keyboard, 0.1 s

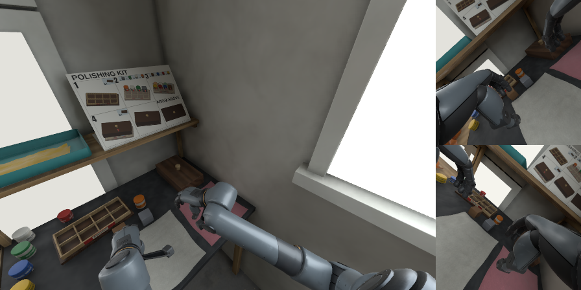R -118 546 401, -22 97 14, -79 -26 56, 56, tips 17 11 124, 27 83 124, 6 83 124, -16 83 121. L -255 546 269, -15 97 20, 56 25 -79, 56, tips 17 -11 123, 27 -83 125, 6 -83 125, -16 -83 121. Base. Head -25 32. Camera 721, 0 53 85, 100 0 0

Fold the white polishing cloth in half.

B -22 0 0.0
